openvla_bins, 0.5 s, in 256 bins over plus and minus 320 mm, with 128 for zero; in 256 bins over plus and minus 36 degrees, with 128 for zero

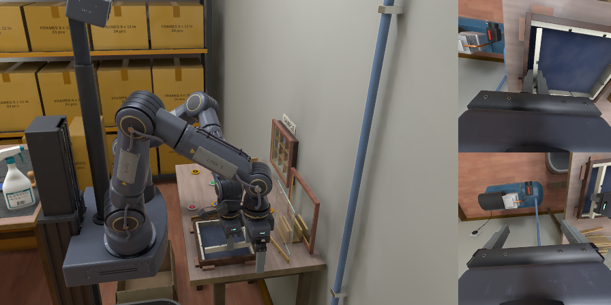R 66 266 1012, -1 90 43, -18 -42 89, 110. L 2 307 1257, 1 90 44, -23 -42 88, 6. Base. Camera 876, 1 -90 -43

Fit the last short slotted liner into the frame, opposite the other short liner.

128 128 128 128 128 128 255 128 131 129 128 134 131 1 128 128 128
